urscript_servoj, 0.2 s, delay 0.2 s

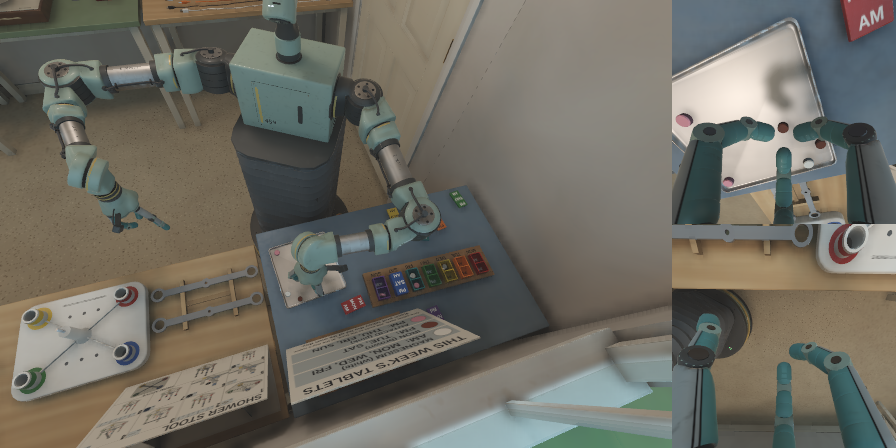R joints 97 65 -103 109 -120 99 -77, 443 -367 99, 0 0 -100, 1 -100 0, 62, tips 0 -85 146, 13 8 147, -14 8 147. L joints 78 39 -89 105 -134 104 76, 477 180 33, 0 1 -100, 74 67 0, 24, tips 0 20 133, 17 -10 133, -17 -10 133. Torso joints 317. Base. Camera 759 251 959, -47 -4 -88, -22 97 7
servoj([1.6846, 1.1354, -1.8005, 1.9082, -2.0945, 1.7243, -1.3423]) # right
rq_move(144) # right
set_thumb([0.000, -0.085, 0.146]) # right
set_index([0.013, 0.008, 0.147]) # right
set_middle([-0.014, 0.008, 0.147]) # right
servoj([1.3589, 0.6780, -1.5602, 1.8342, -2.3326, 1.8111, 1.3326]) # left
rq_move(212) # left
set_thumb([0.000, 0.020, 0.133]) # left
set_index([0.017, -0.010, 0.133]) # left
set_middle([-0.017, -0.010, 0.133]) # left
set_torso([0.317])
set_base([0.000, 0.000, 0.0000])

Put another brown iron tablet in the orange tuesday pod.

rq_move(145) # right
servoj([1.3389, 0.6652, -1.5608, 1.8252, -2.3451, 1.7947, 1.3447]) # left
set_middle([-0.018, -0.010, 0.133]) # left
set_base([0.000, 0.000, -0.0003])
